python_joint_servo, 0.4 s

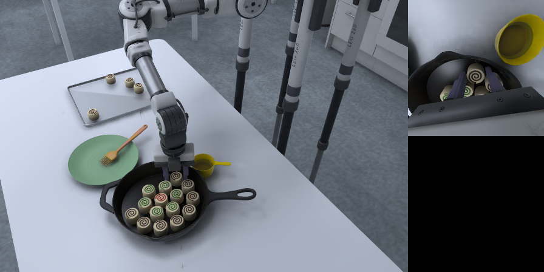R joints 16 91 -112 102 -94 69 23, 648 266 779, 0 0 -100, -90 45 0, 44. Torso joints 665. Base. Camera 921 905 1590, -37 -63 -68, -87 50 0
arm.servo_j([0.274, 1.581, -1.950, 1.781, -1.642, 1.196, 0.408])
arm.gripper.move(0.044)
torso.move(0.665)
base.move(0.000, 0.000, 0.000)

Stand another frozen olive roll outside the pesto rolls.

arm.servo_j([0.285, 1.609, -1.924, 1.803, -1.614, 1.216, 0.409])
